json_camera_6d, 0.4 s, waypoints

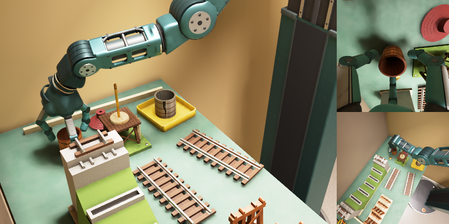R -253 64 1056, 2 80 60, 100 3 -8, 78, tips 0 -48 152, 41 24 152, -41 24 152. Base. Camera 726, -2 -80 -60
{"arm": {"position": [-0.253, 0.064, 1.056], "rotation": [0.085, -0.600, 0.795, 0.996, 0.033, -0.081], "gripper": 0.078, "thumb": [0.000, -0.048, 0.152], "index": [0.041, 0.024, 0.152], "middle": [-0.041, 0.024, 0.152]}, "base": [0.000, 0.000, 0.000]}

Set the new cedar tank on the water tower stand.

{"arm": {"position": [-0.253, 0.064, 1.057], "rotation": [0.085, -0.600, 0.795, 0.996, 0.033, -0.081], "gripper": 0.070, "thumb": [0.000, -0.046, 0.152], "index": [0.040, 0.023, 0.152], "middle": [-0.040, 0.022, 0.152]}, "base": [0.000, 0.000, 0.000]}
